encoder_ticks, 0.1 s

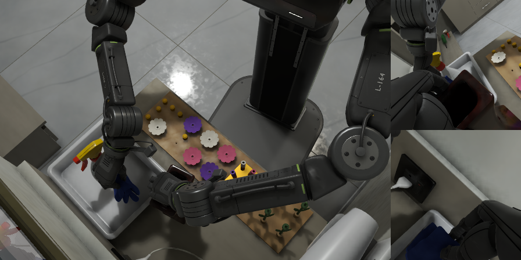R joints 41 34 -58 91 20 -65 61, 584 -164 905, 3 6 -100, 99 -14 2, 8, tips 14 26 106, 17 47 107, 3 45 107, -11 39 103, -24 40 92. L joints 74 19 -92 68 109 -54 -55, 541 -17 966, -2 1 -100, 6 100 1, 55, tips 15 -7 105, 17 -75 105, 3 -74 106, -10 -73 103, -23 -73 92. Torso joints 835. Base. Camera 687 201 1912, -29 -25 -92, -52 85 -6
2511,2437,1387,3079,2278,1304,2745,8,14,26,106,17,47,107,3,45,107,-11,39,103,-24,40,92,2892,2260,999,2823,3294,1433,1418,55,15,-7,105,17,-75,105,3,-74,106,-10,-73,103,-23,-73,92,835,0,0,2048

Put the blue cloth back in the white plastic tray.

2505,2404,1362,2993,2258,1360,2708,0,14,48,98,17,33,102,4,38,103,-11,38,102,-23,40,92,2863,2238,1017,2772,3313,1374,1274,41,16,-47,93,17,-50,102,3,-61,103,-10,-69,102,-23,-71,92,835,0,0,2048
